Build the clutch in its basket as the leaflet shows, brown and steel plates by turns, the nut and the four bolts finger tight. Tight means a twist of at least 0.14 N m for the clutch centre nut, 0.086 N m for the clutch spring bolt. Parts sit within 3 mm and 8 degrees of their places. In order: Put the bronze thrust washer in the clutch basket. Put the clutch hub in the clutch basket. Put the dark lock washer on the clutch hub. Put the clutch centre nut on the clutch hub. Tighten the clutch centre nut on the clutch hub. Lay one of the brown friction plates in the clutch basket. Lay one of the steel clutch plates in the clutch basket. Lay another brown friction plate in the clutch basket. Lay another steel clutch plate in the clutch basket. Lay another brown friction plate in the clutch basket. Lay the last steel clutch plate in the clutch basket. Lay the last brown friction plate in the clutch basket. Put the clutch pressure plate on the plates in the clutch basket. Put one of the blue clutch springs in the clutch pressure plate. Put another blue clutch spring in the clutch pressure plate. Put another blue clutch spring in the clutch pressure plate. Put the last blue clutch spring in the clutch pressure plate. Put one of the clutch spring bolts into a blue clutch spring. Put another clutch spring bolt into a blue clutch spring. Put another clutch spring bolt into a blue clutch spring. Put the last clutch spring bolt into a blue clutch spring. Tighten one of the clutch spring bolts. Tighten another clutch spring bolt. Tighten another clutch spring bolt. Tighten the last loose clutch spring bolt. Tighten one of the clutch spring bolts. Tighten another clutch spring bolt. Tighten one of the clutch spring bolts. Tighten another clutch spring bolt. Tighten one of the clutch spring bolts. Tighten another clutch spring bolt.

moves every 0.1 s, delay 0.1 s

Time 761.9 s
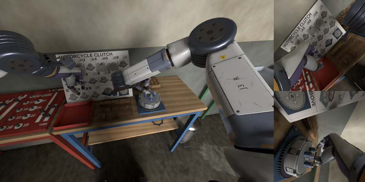C541 R518591362576564505500492600028t516515624i515574625m506543574r490540566l479539560e551519321 L437569331500600500492500400011t515472624i515434626m507457574r490460566l478461559e369532255

R501494498500484500500t499504500
R501496498500482500500
R501497497500481500500
R506497497499486503500
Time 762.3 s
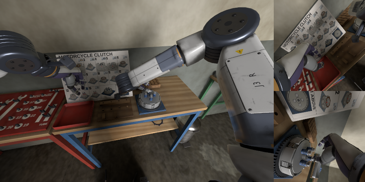C541 R518590362574564521479492597025t515519624i515574625m506543574r490540566l479539560e556515319 L437569331500600500492500400011t515472624i515434626m507457574r490460566l478461559e369532255

R516496498498494507500
R530493499496500513500
R544490499494502518500
R554488498492502522500
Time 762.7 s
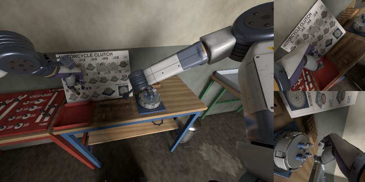C541 R529587361560576523472493596024t515519624i515574625m506543574r490540566l479539560e580513313 L437569331500600500492500400011t515472624i515434626m507457574r490460566l478461559e370532255

R557488498492502524500
R555488498492503524500e587534454
R554489498492503524500e577545450
R556490498492503524500
